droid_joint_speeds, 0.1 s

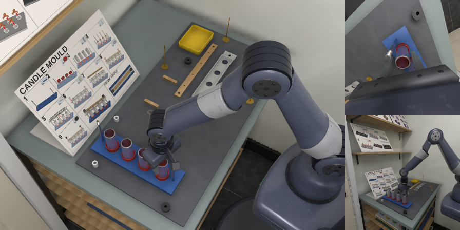R joints -31 44 90 0 46 38, 449 233 94, 0 0 -100, 14 99 0, 45. Torso joints 588. Base. Camera 102 642 1166, 34 -44 -83, -79 -62 1

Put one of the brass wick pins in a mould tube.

[0.00, -0.12, -0.02, 0.00, 0.14, 0.00, 0.59, 0.000, 0.000, 0.000, 0.00]
